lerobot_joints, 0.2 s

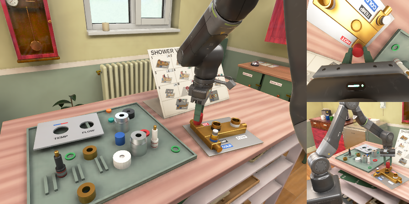R joints -17 44 87 0 49 133, 563 89 69, 0 0 -100, -90 44 0, 32. Torso joints 491. Base. Camera -36 252 418, 89 1 -45, 3 -100 3
{"j1.pos": -17.4, "j2.pos": 44.3, "j3.pos": 86.6, "j4.pos": -0.2, "j5.pos": 48.8, "j6.pos": 133.4, "grip.pos": 29, "t1.pos": 490.5, "forward.pos": 0.0, "left.pos": 0.0, "turn_left.pos": 0.0}

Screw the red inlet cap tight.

{"j1.pos": -17.2, "j2.pos": 44.2, "j3.pos": 86.3, "j4.pos": 0.4, "j5.pos": 49.3, "j6.pos": 159.6, "grip.pos": 22, "t1.pos": 490.7, "forward.pos": 0.0, "left.pos": 0.0, "turn_left.pos": 0.0}
